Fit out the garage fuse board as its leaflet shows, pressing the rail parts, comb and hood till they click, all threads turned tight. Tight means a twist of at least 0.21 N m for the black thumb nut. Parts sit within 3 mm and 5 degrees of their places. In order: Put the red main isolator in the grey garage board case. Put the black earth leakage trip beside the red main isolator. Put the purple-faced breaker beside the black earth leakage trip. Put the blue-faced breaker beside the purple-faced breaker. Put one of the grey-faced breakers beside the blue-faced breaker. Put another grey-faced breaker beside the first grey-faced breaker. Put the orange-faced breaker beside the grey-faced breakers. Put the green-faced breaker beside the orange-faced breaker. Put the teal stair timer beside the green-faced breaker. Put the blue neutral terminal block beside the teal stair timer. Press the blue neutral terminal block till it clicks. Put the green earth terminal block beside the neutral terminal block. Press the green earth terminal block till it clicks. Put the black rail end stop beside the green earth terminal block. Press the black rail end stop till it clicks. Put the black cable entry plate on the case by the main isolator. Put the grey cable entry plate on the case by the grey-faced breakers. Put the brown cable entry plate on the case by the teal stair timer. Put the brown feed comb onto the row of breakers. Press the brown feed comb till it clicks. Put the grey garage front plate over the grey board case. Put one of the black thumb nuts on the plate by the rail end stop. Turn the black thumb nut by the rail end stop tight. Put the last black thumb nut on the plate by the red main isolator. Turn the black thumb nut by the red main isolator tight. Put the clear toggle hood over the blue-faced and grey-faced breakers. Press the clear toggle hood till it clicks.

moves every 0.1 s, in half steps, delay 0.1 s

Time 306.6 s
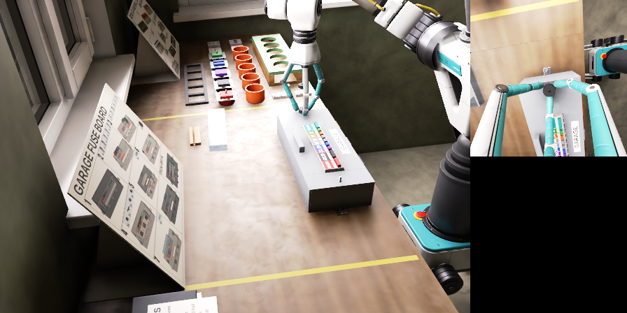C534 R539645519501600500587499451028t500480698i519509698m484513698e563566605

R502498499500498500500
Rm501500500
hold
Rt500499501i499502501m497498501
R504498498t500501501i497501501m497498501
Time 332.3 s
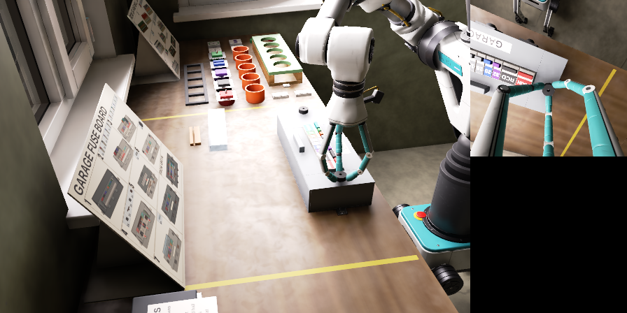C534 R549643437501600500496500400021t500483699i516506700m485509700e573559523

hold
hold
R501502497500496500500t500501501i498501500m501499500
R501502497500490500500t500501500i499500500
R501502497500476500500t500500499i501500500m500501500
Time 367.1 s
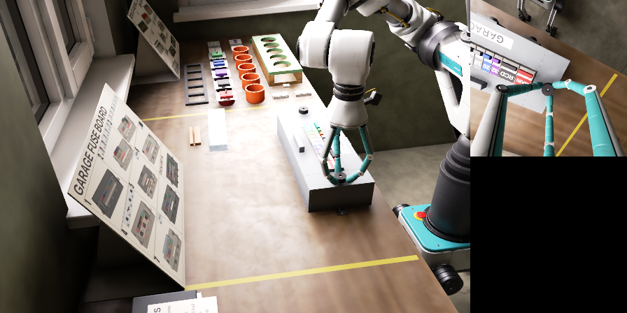C534 R548644437500600501503501400024t500480699i516508699m486511699e571561523

Rt500495500i505504500m494502500
Rt500492500i507505500m490504500
Rt500495500i507505500
Rm496501500
hold
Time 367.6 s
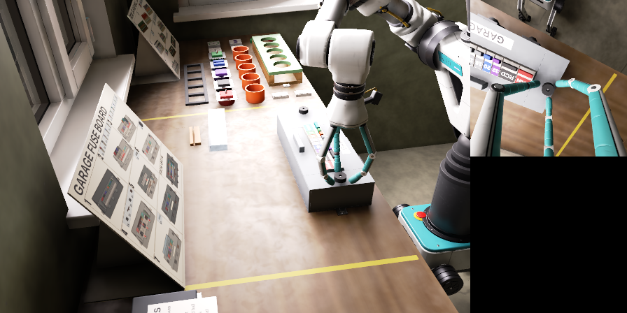C534 R548644437500600501503501400042t500472699i523513699m476514699e571561523

hold
hold
hold
R502500499
R502502499
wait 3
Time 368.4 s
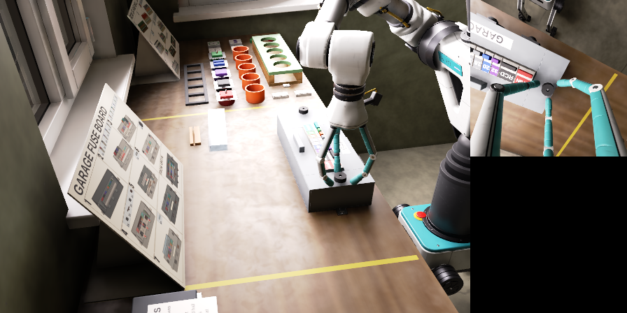C534 R548645437500600501503501400043t500472699i524513699m476514699e571561523

R501478502
R496460506498498501500
R482450527498488501500
R465458552500474500500
R443474581500460500500
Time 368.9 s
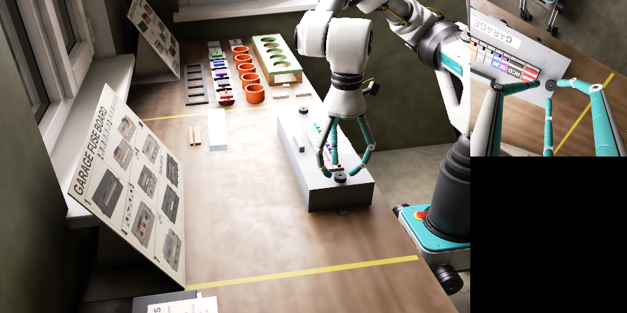C534 R546639439500600500507500400043t500472699i524513699m476514699e571559525

R431488597500452500500
R425496607500448500500
R423496608502448499500
R423496608502448499500
R424498605500446500500
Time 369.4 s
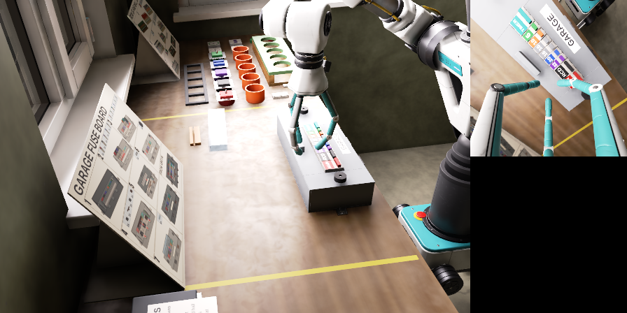C534 R530636461500600500543500410043t500472699i524513699m476514699e563559543

R424498605500446500500
R424498605501446502500e478518570
R424498605501446502500
R424498605501446502500
R424498605503448501500
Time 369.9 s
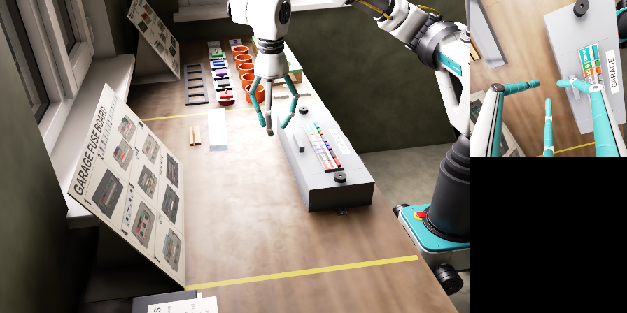C534 R512636485500600499576499435043t500472699i524513699m476514699e557562562

R421498604503448501500
R423496603501446502500
R423496603500446500500
R424504605500446500500
R425512603501448502500
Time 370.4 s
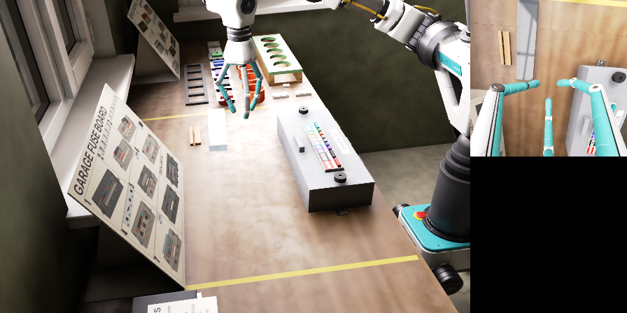C534 R494636509501600499596499471043t500472699i524513699m476514699e554568575

R431532596501452502500
R439550585501456502500
R456566561503468501500
R473566537503480501500e490536511
R490552516501490502500
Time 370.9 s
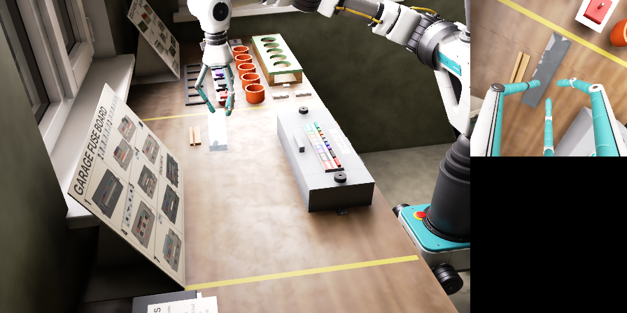C534 R479648528501600500600499504043t500472699i524513699m476514699e550578583

R498538505
R502522499
R504512498
hold
hold
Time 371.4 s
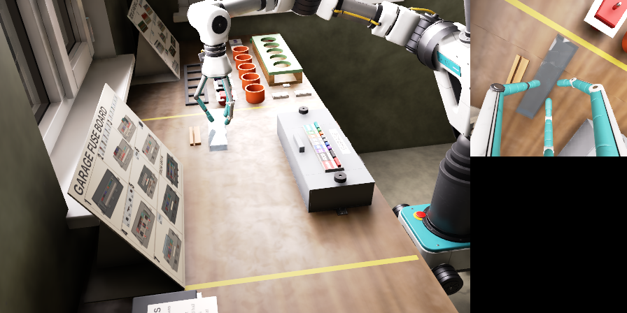C534 R479654529500600500600500506043t500472699i524513699m476514699e550580585

hold
hold
hold
hold
R503496496
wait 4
Rt500475501i522513501m478513501
hold
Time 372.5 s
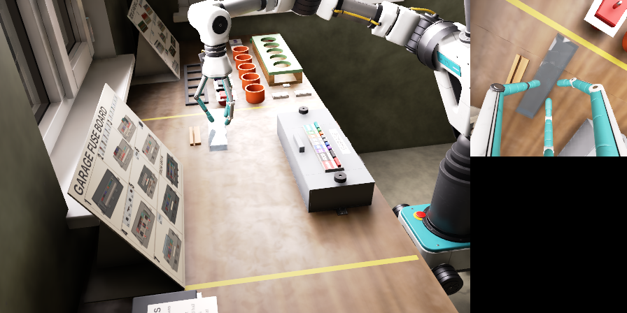C534 R479654529500600500600500506044t500471699i525514699m476514699e550580585

Rt500481500i517511500m482510500
hold
hold
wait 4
R501512497
R501528497
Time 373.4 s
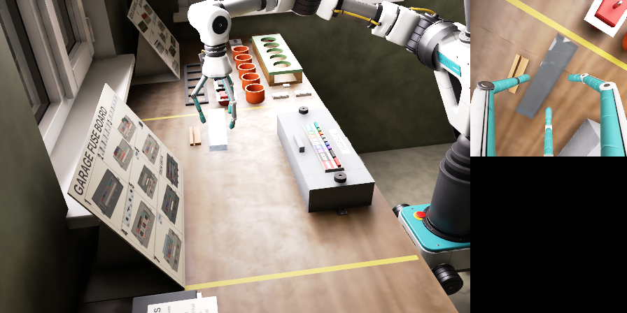C534 R479654529500600500600500506094t500447700i546527700m454527700e550580585

R501538497
R502534499
R502520499
hold
hold
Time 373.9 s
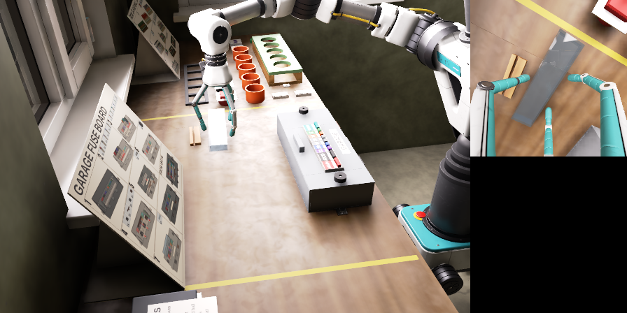C534 R479661529500600500600500506094t500447700i546527700m454527700e549583585

R504498498
hold
Rt500511500i489493500m512493500
Ri488493500
Ri489493500m511494500
Rt500503500i490494500m510495500
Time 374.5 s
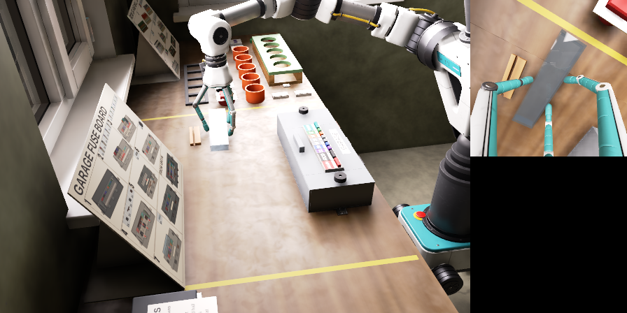C534 R479661529500600500600500506072t500456700i536521700m464521700e549583585

Rt500504500i490494500m510494500
Rt500506499i490493499
Rt500508499i489491498
Rt500510498i490491498m504496499
Rt500512498i492491498
Rt500513498m503496499
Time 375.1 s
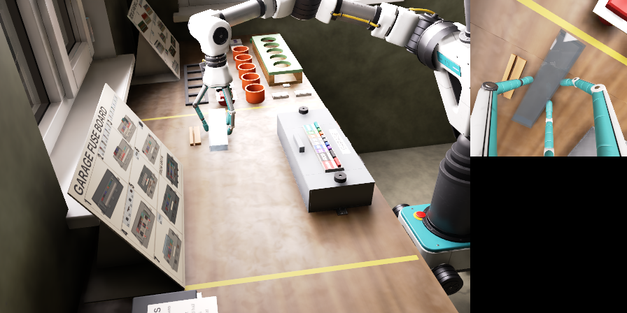C534 R479661529500600500600500506062t500456700i528518700m471518700e549583585

hold
hold
R504476498
R506454495
R519422484
R535404472
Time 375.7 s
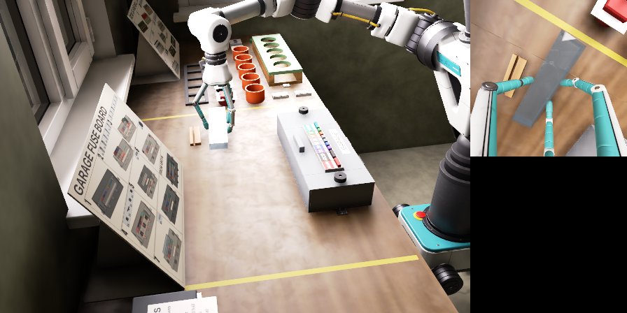C534 R479656528500600500600500506062t500457699i528519700m470519700e550581585

R556406455503498501500
R573418440
R588440429502498499500
R594458424e514464487
R600474421499498498500e514468487
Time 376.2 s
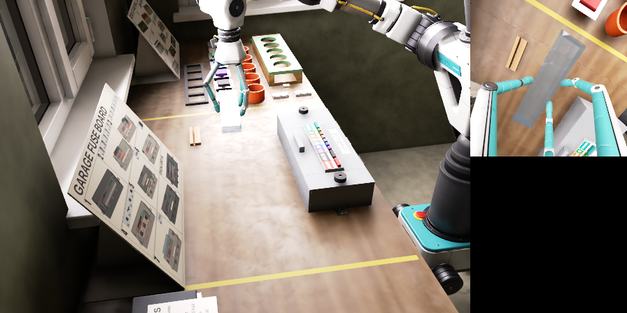C534 R491640519499600501600501507062t500457699i528519700m470519700e553571583

R601484418
R601488418500496500500
R601490418
R601490418
R601490420499498498500
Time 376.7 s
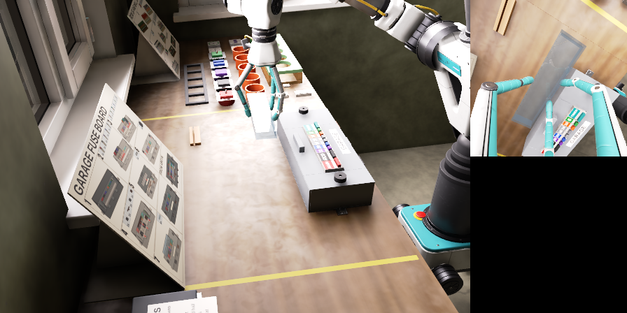C534 R513636501499600501600501509062t500457699i528519700m470519700e557564579

R601490420499498498500
R601490418e511478453
R599490419499498498500
R594492424
R577502439500498500500
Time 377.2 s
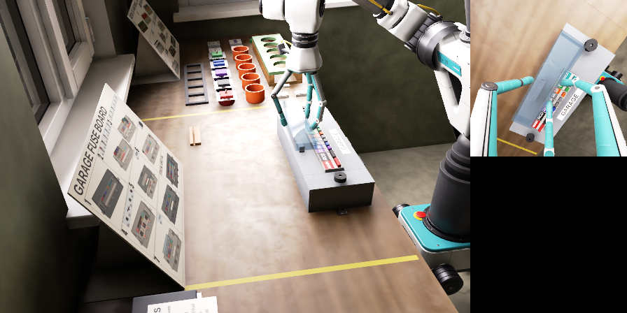C534 R537634482500600501599500510062t500457699i528519700m470519700e560557567

R560512454500498500500
R539518470
R523520482
R510514493
R503508496
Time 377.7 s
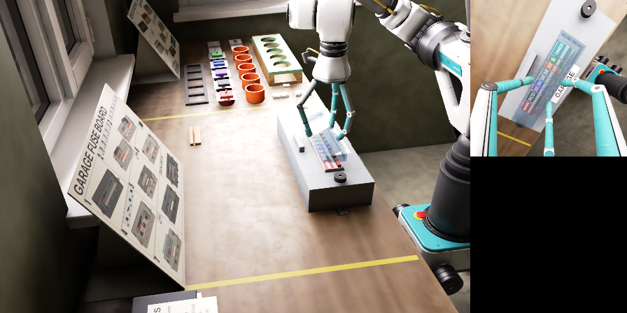C534 R547637474500600501599500511062t500457699i528519700m470519700e560557561

R502502499
hold
hold
hold
R502502499498498501500
R502506499
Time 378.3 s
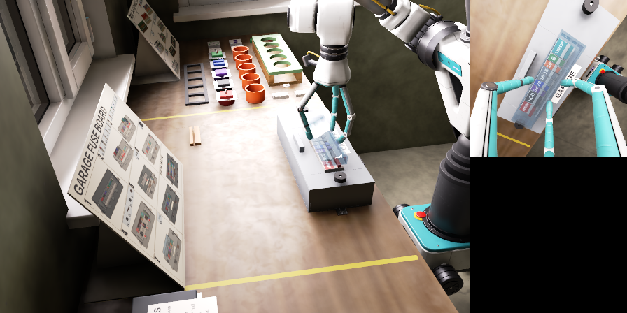C534 R548638474500600501599500511062t500457699i528519700m470519700e560558561

R500510500
R502512499
R501514497
R502514499
R502512499
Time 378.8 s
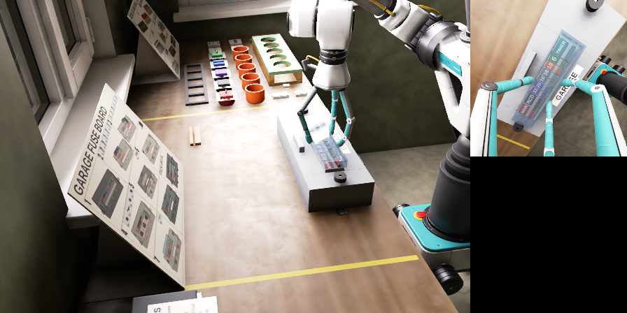C534 R547641474500600500599500512062t500457699i528519700m470519700e559559562

R502510499
R502508499
hold
hold
hold
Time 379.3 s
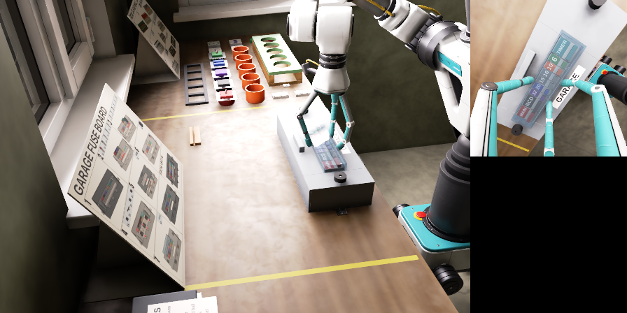C534 R547643474500600500599500512062t500457699i528519700m470519700e558560562

Rt500488500i511506500m489506500
Rt500486500i512507501m488507501
R501500497t500485500i513508501m487508501
R501500497t500495500i507504500m494503500
Rt500497500i501500499m500500499
Rt500499500i498498499m503498499
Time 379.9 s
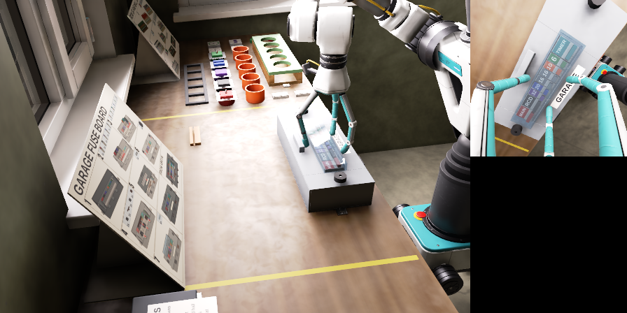C534 R548644474500600500599500512087t500448699i541526700m458526700e558560562

Rt500500501i497498500
Rt500501500m502499500
Rt500501500
Rt500501500
R504498498
hold
Rt500499500i501499500m500499500
R504494498i502499499m499499499
R502480499
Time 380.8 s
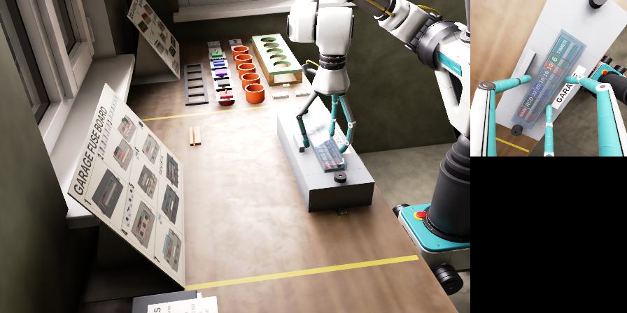C534 R547644474500600500599500512082t500450700i539524700m460524700e558560562

R499466498t500499500
R485456496
R471458494
R459476493
R460498495500502500500
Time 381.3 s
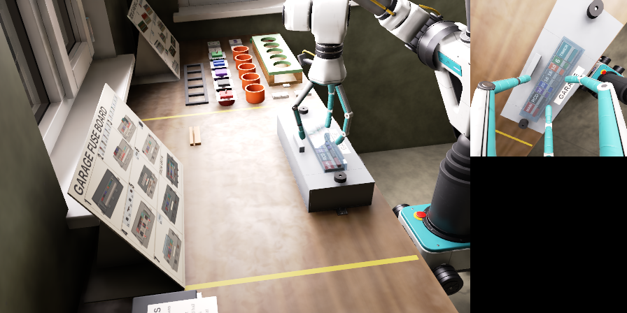C534 R544637473500600500599500512084t500449700i540524700m459524699e559559562

R471512496
R485516496
R496510497
R501508497
R502512499
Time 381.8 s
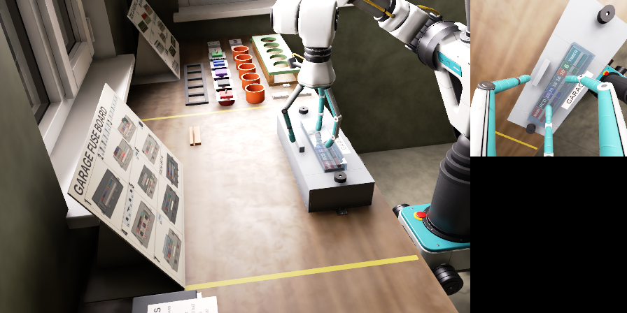C534 R539639473500600500599500511084t500449700i540524700m459524699e558561560

R502518499e496506497
R502524499i501500500
R501532497m500500501
R499540498
R499544498
